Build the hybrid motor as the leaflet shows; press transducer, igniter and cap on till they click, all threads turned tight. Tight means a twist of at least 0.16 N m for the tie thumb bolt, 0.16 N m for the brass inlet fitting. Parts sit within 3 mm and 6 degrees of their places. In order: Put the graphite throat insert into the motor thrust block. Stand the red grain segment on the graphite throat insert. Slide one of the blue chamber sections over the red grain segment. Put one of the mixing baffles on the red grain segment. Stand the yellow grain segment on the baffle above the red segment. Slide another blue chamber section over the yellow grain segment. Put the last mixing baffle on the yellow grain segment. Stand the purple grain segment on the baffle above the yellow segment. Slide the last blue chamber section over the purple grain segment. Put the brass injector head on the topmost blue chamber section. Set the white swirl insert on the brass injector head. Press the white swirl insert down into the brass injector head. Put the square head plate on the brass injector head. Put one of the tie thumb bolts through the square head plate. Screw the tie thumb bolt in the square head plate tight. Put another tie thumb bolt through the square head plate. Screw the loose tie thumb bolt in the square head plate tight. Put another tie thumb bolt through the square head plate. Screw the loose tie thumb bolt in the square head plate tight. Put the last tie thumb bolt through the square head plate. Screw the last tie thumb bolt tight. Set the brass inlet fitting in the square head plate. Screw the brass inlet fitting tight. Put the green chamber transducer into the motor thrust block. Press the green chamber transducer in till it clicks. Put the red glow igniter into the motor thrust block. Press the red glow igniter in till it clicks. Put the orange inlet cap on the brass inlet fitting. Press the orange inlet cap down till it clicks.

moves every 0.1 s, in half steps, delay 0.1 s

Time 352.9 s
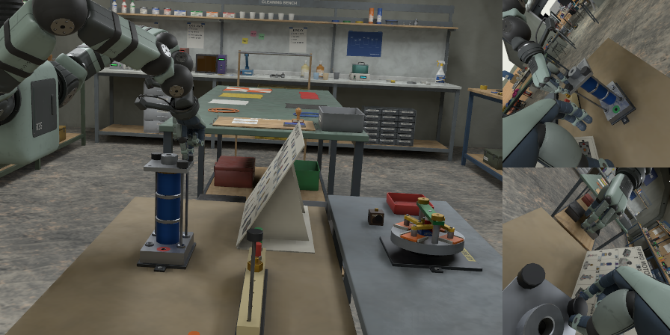C512 R464569588501600501530499596009t509524604i513555605m505537555r492534549e414493515 L451565634500600501480499598052t512493605i520429605m505429605r491466555e400503706

R498498496500528500500
R499498494500528500500e498498499
R501498496500528500500t511532485r500501499
R499498494500528500500
R499498494498522499500
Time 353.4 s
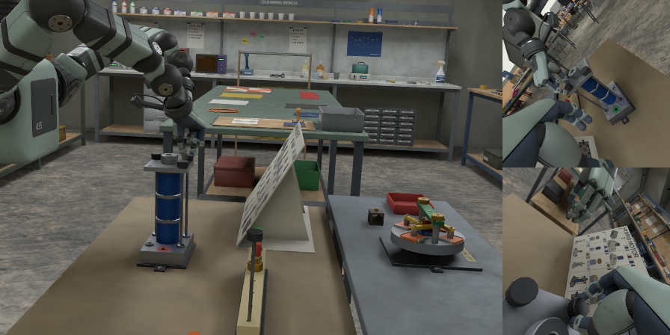C512 R464569588500600501554499584009t507524604i514555605m505537553r492535547e412491515 L451565634500600501480499598052t512493605i520429605m505429605r491466555e400503706

R499498494498514499500t513532484
R498498496500494500500
Rt515532484
hold
hold
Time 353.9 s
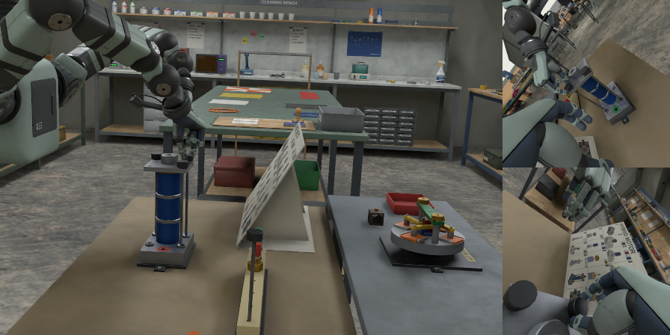C512 R464569588500600501557499582009t508524604i514555605m505537553r492536547e412491515 L451565634500600501480499598052t512493605i520429605m505429605r491466555e400503706

hold
R497498498500504500500
R497498498500508500500
R497498498500508500500t515533484i506468484
R497498498500508500500
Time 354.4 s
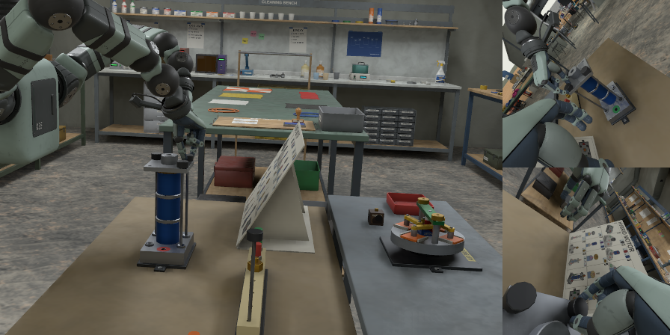C512 R464569588500600501559499581009t508524604i514555605m505537553r492536547e412490515 L451565634500600501480499598052t512493605i520429605m505429605r491466555e400503706

hold
hold
Rt516533483
hold
hold
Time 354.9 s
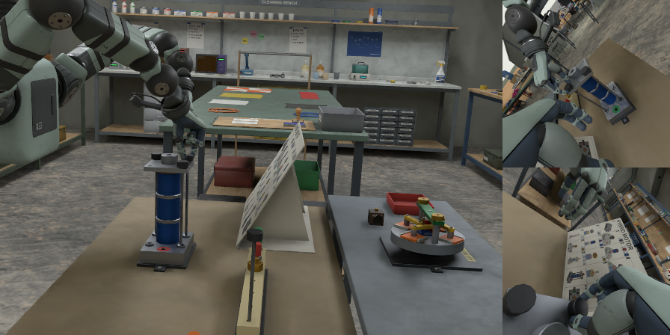C512 R464569588500600501561499579010t508524604i513555605m505537553r492536547e412490515 L451565634500600501480499598052t512493605i520429605m505429605r491466555e400503706

Rt509518494i502483494
R497496498t499500500i500499500
Ri500501500
R498496496t500499500
R498496496i500500499
Rt501499500i500500499
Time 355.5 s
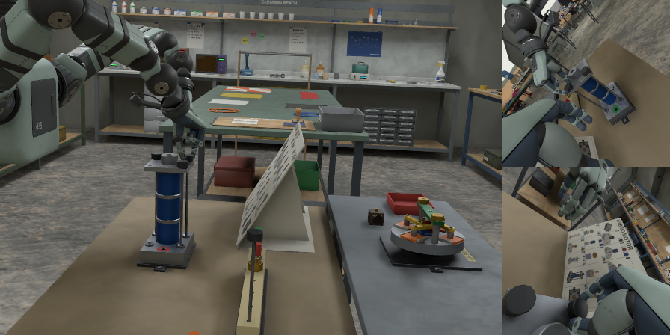C512 R463569588500600501561499579013t507522604i513557606m505537553r492536547e412490516 L451565634500600501480499598052t512493605i520429605m505429605r491466555e400503706

Rt501495500i500503500
Rt503495500i500505500m500499504r500499504
Rt503496500i500505500m500500505r500498506
Rt503499500i500502500m500500506r500498507
R497486498500506500500t502497500i500503500m500500505
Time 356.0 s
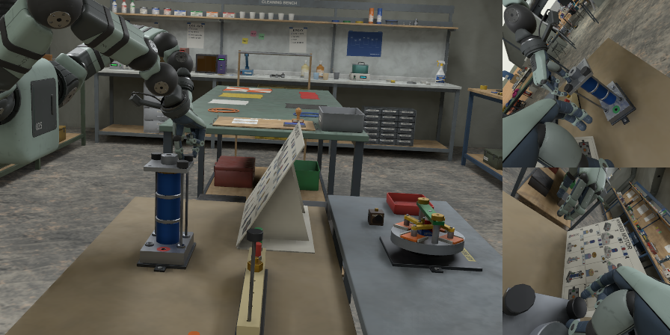C512 R463569587500600501561499579020t510517604i513563605m505537557r492534551e411490515 L451565634500600501480499598052t512493605i520429605m505429605r491466555e400503706

R499464494500516500500t502494500i500505500m500500504r500500503
R506452474500524500500i500504500m500500503
R517452440500526500500i500502500m500500502
R525462410500526500500
R530474398500526500500
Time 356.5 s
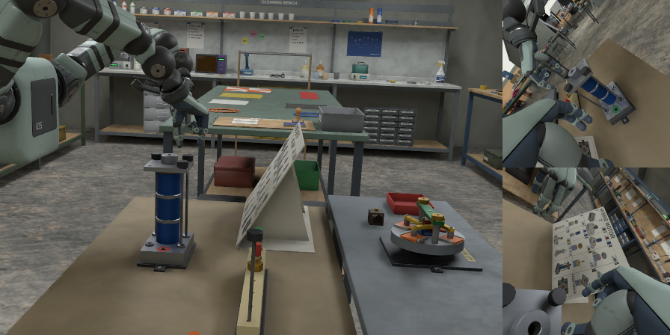C512 R466559579500600501574499567027t512512604i513567605m505537562r492534555e406486513 L451565635500600501480499598052t512493605i520429605m505429605r491466555e400503706

R532484398500526500500
R532488398498526499500e481514459
R531490400498526499500
R530494398500526500500
R530496398500526500500
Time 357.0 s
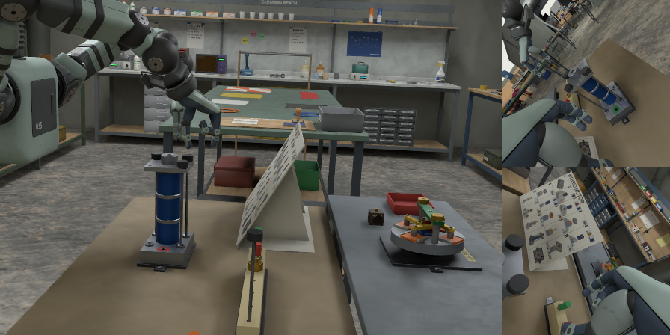C512 R475556552500600501588499548028t512512604i513567605m505537562r492534555e398488501 L451565634500600501480499598052t512493605i520429605m505429605r491466555e400503706

R532498398500526500500
R531500400498526499500
R530502401498526499500
R531502400500526500500
R531504400499526502500
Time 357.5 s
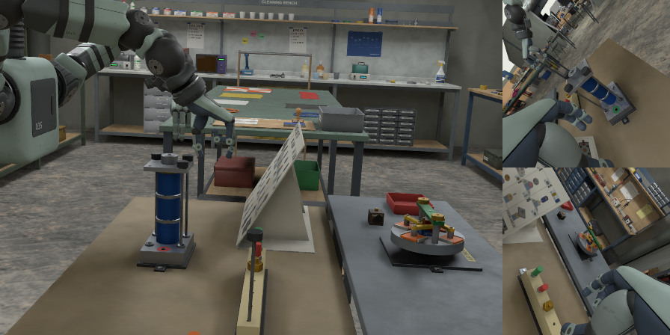C512 R482556528501600501596499528028t512512604i513567605m505537562r492534555e395491495 L451565634500600501480499598052t512493605i520429605m505429605r491466555e400503706

R531506400499526502500
R530508401498526499500
R531512402498526499500e521526493
R531512402498526499500
R531516402500526500500
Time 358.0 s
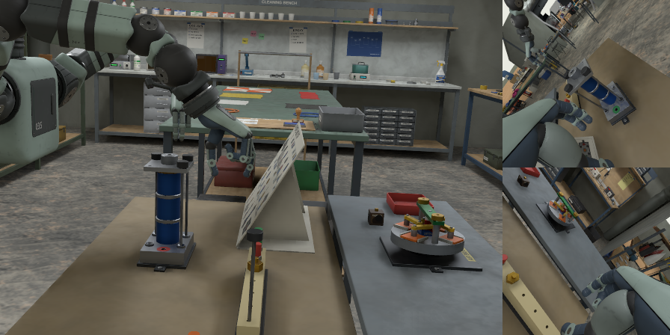C512 R491559501500600500600500504028t512512604i513567605m505537562r492534555e398496493 L451565634500600501480499598052t512493605i520429605m505429605r491466555e400503706

R530520404500526500500
R527526411498526499500
R523528426498524499500
R517528447498524499500
R509526469500522500500
